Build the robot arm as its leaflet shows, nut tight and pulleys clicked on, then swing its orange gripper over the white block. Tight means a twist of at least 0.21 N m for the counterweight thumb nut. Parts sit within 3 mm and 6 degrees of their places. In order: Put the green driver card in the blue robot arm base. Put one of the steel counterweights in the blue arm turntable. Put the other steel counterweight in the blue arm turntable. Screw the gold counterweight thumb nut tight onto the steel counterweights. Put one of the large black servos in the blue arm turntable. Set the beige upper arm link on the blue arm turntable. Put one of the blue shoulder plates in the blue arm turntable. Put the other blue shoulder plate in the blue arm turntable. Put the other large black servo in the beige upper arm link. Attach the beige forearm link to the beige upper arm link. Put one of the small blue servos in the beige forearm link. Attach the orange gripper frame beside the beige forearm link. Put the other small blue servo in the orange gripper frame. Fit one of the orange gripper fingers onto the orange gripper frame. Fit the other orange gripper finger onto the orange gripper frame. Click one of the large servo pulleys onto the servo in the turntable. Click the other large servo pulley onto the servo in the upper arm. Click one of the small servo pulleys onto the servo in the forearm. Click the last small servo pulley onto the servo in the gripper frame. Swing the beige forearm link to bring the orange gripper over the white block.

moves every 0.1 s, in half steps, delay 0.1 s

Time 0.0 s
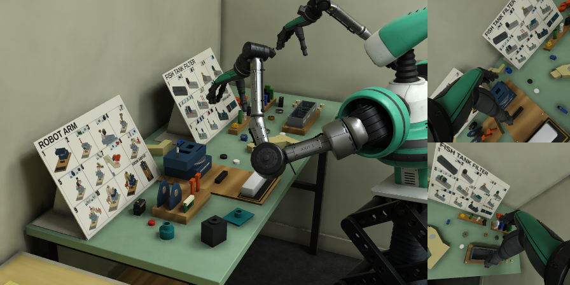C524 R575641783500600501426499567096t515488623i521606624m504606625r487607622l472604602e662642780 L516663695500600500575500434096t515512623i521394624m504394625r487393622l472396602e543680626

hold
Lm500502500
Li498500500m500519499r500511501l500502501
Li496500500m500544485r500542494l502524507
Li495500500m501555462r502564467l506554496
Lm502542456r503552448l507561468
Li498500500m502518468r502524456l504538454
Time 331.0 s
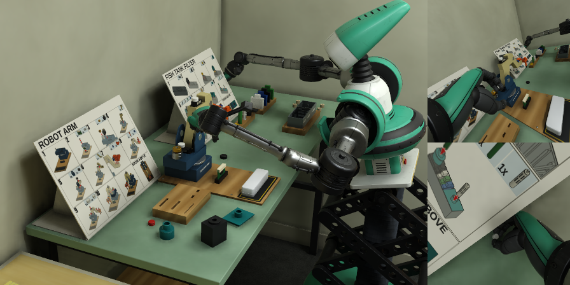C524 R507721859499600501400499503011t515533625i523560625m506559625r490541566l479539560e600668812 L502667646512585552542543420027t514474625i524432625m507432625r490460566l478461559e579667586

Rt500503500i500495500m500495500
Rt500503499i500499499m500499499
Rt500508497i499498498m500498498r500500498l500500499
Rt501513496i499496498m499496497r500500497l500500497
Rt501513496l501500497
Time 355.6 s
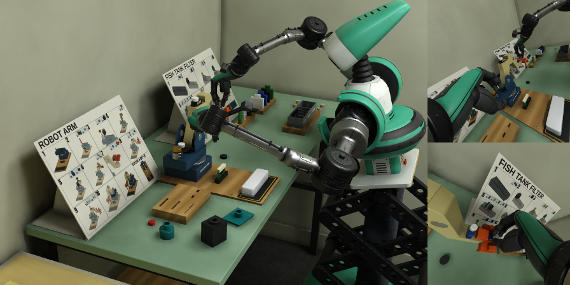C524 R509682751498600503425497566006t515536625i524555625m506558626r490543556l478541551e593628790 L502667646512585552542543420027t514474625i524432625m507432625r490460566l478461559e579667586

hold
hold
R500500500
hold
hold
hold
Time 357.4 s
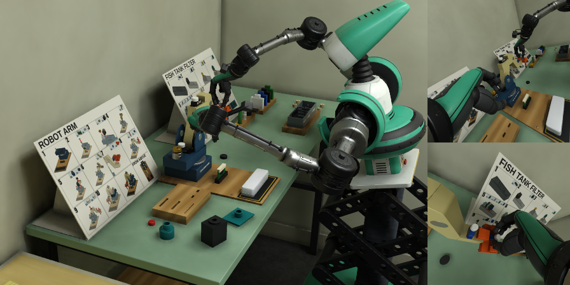C524 R509682751498600503425497566017t515531624i524562625m506565625r490541561l479539555e592628790 L502667646512585552542543420027t514474625i524432625m507432625r490460566l478461559e579667586

R502464502i500504501l500500502 L489466549492494497500
R512442514i500502500r500500502 L483450584486488496500
R533430537t500500501r499500502l500500502 L480450602482482496500
R552436562t500501500i500499500l500500502e558474550 L480460606478478495500
R566448576t500501500r500500502e570480562 L480468600475476493500
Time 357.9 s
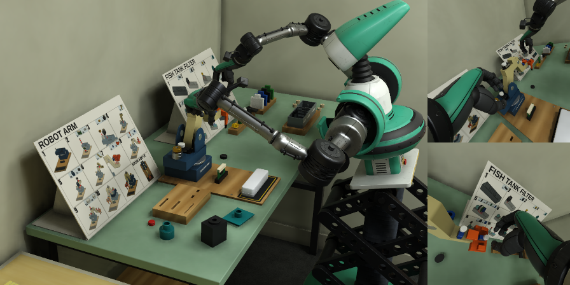C524 R513671755498600503425496566020t515529625i524565625m506564625r490541564l478539558e596625792 L497659661510589545551534421027t514474625i524432625m507432626r490460566l478461559e572662589

R574464583498500498500e579492569 L482474590473474492500
R577476585e585504572 L483480580473472492500
R577484587r500499501e586512568 L484482576473472494500
R577490587500502498500e588518562 L484486573473472494500
R577494589 L484488573473472494500
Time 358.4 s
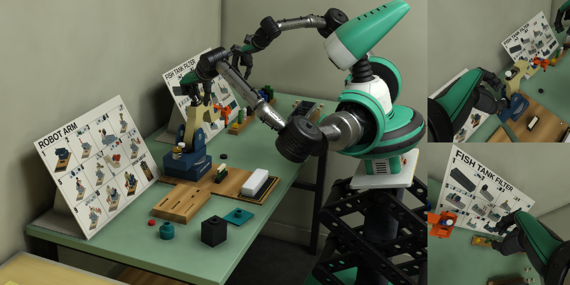C524 R531663776498600502425497566019t515530624i524564626m506564625r490540566l478539559e616624810 L492653682510596525569511429027t514474625i524432625m507432625r490460566l478461559e558651599

R577496589498502498500 L484490575473472492500
R577498589 L483488580473474492500e458432587
R579502589 L482492586471474492500
R579502589 L479494594473474494500
R577504587 L476500606475476495500
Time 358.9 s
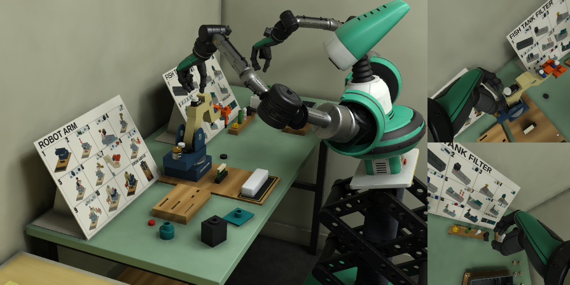C524 R550663799498600502426498567019t515530624i524564626m506564625r490540566l478539559e639634823 L488651701514599504584490447027t514474625i524432625m507432626r490460566l478461559e547636619

R575506587498500498500 L476512606478480495500
R575508587 L479534594484486496500
R577508589 L485550567490490499500
R577508587 L492556531e493508525
R576508583 L497544506
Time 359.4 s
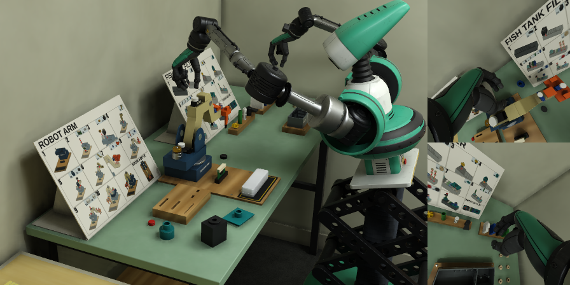C524 R569665822499600501426499568019t515530624i524564626m506564625r490540566l478539559e660651828 L482657723519598492590480461027t514474625i524432625m507432626r490460566l478461559e540630647

R569508574 L500524498
R553506558
R528504532 L500500500
hold
hold
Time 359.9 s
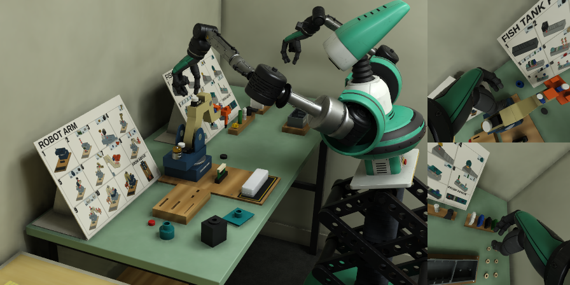C524 R582667836499600501426499568019t515530624i524564626m506564625r490540566l478539559e673663825 L482662723518598492590480461027t514474625i524432625m507432626r490460566l478461559e539631647

R498500498
hold
hold
L515498496498504500500
L530496490498510502500
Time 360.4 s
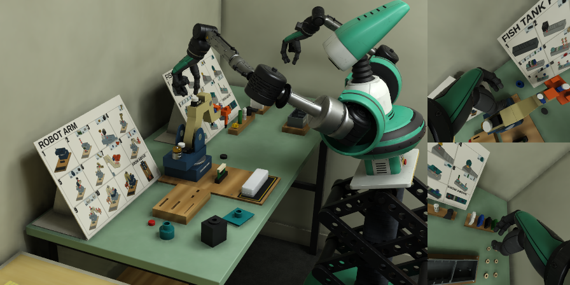C524 R582667836500600501426499568019t515530624i524564626m506564625r490540566l478539559e673663826 L482662723518598492590480461027t514474625i524432625m507432626r490460566l478461559e539631647

L542494486497514504500
L547496484495518503500t501502500
L549498480495520503500
L547498478495522503500t500507501
L546498474495520503500t500508501e512500457
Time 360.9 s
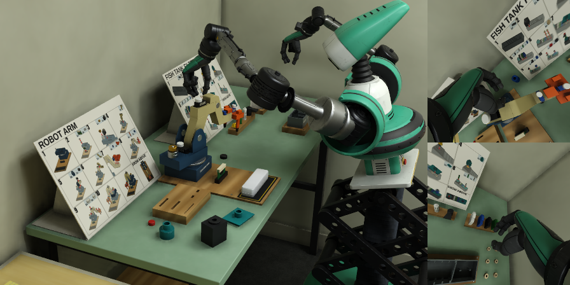C524 R581667836500600501426499568019t515530624i524564626m506564625r490540566l478539559e673662826 L492662719514598487584482450022t515469623i524432625m507432626r490460566l478461559e541631639

L542500469495520503500t500509501e514498457
L539498465497520504500t500509501
L537500463497522504500t500509501
L534498460497522504500t500509501
L530498458497520506500
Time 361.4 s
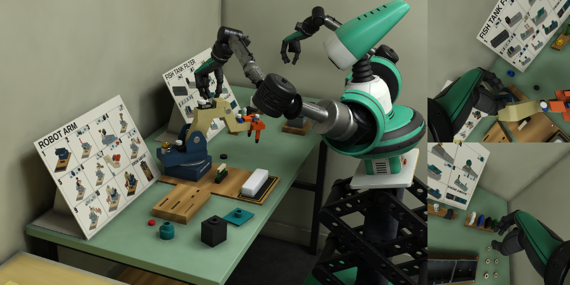C524 R581667836500600501426499568019t515530624i524564626m506564625r490540566l478539559e673662826 L502662711507598482575483436026t515473624i524432625m507432626r490460566l478461559e544632628

L524498455499520506500t500508502
L521498452499520506500
L517500450499522504500
L513500449499522504500t498506501
L507500448501522506500
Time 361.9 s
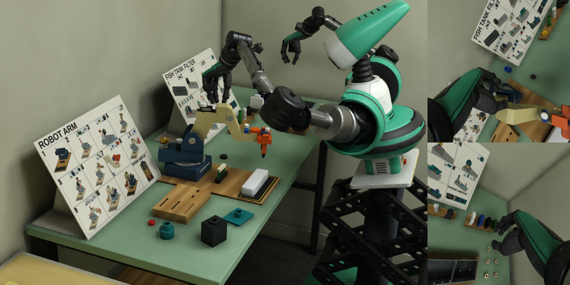C524 R582667836500600501426499568019t515530624i524564626m506564625r490540566l478539559e673662826 L507662700498598481562486423029t517476625i524432625m507432625r490460566l478461559e548637616

L503500450501520506500t497505500
L500500458501516504500t497504500
L498500467502512502500
L496500481t497503500
L499500494500504500500
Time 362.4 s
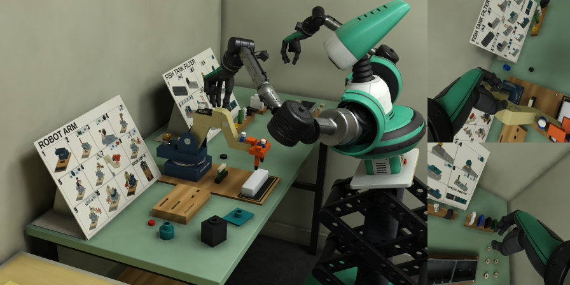C524 R582667836500600501426499568019t515530624i524564626m506564625r490540566l478539559e673662825 L508662691491598483551490415029t516476625i524432625m507432626r490460566l478461559e553643607

L505500509
L508500517t497502500
L508500515t499500500e499486508
Lt501497500e502490502
Lt502496500
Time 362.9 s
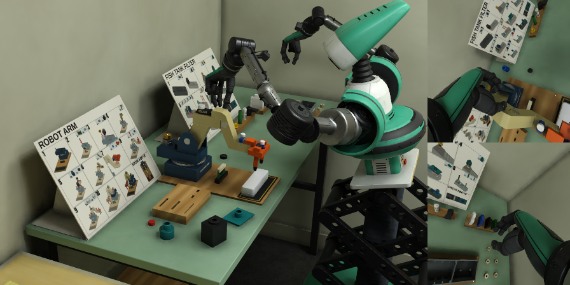C524 R581667836500600501426499568019t515530624i524564626m506564625r490540566l478539559e673662826 L509662693491598482551489414031t513478625i524432625m507432626r490460566l478461559e553642607

hold
hold
L500476500
L498452498t500502500i500498500m500498500
L494432483t500508500i500492500m500492500
L486430466t500513500i500487500m500487500
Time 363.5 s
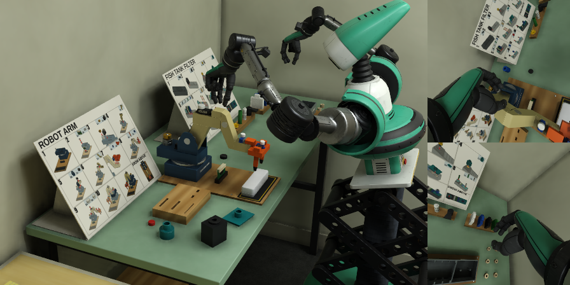C524 R581667836500600501426499568019t515530624i524564626m506564625r490540566l478539559e673662825 L509657693491598483551490414028t515475625i524432625m507431626r490460566l478461559e553640608

L474442440t500514500i500486500m500486500
L466462421
L460484408t500505499
L460496406e522520469
L463504414
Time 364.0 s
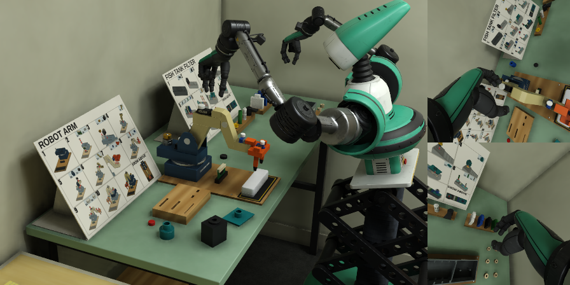C524 R581667836500600501426499568019t515530624i524564626m506564625r490540566l478539559e673662825 L503646677491598483550490414059t515490625i524416625m507416626r490460566l478461559e555641605

L469506427
L482506457
L492502483
L500500498
hold
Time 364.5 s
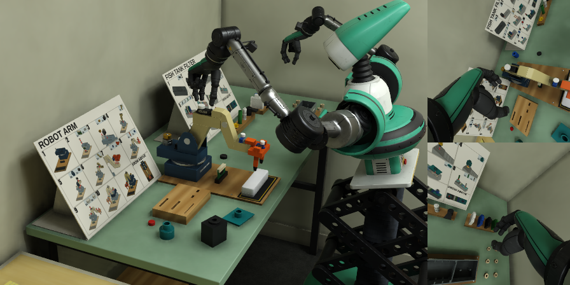C524 R581667836500600501426499568019t515530624i524564626m506564625r490540566l478539559e673662825 L497647662491598483550490414060t515491624i524416625m507415626r490460566l478461559e558645601

hold
hold
hold
hold
hold
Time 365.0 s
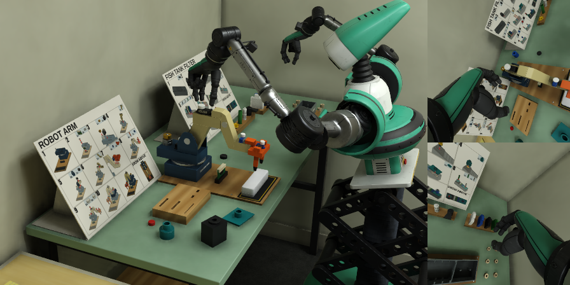C524 R581667836500600501426499568019t515530624i524564626m506564625r490540566l478539559e673662825 L497647662491598483550489414060t515491624i524416625m507415626r490460566l478461559e558645601

hold
hold
hold
hold
hold
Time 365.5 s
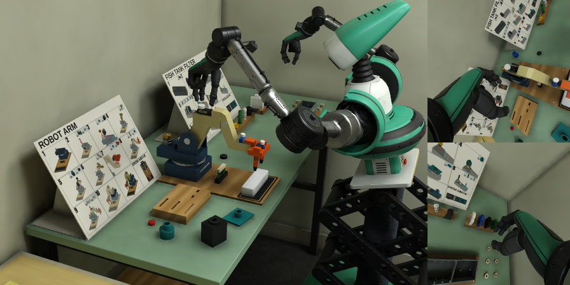C524 R581667836500600501426499568019t515530624i524564626m506564625r490540566l478539559e673662825 L497647662491598483550489414060t515491624i524416625m507415626r490460566l478461559e558645601

done
